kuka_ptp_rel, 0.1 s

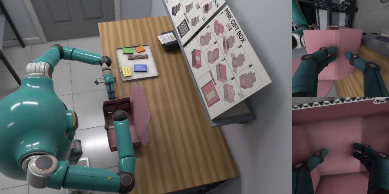R joints 84 37 -69 111 75 -91 1, 389 -23 839, 0 2 -100, 3 100 2, 59, tips 0 -39 145, 12 37 146, -12 38 147. L joints 18 61 -10 112 125 -63 -76, 369 175 897, 1 -94 -34, -1 34 -94, 20, tips 0 19 146, 12 -18 147, -12 -18 147. Torso joints 447. Base. Camera 335 -531 2120, 16 49 -86, 98 -21 7

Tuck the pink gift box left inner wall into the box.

R: GRIP(44.2)
L: PTP_REL {A1 0.90, A2 0.21, A3 -0.84, A4 1.07, A5 -1.23, A6 0.96, A7 1.54}
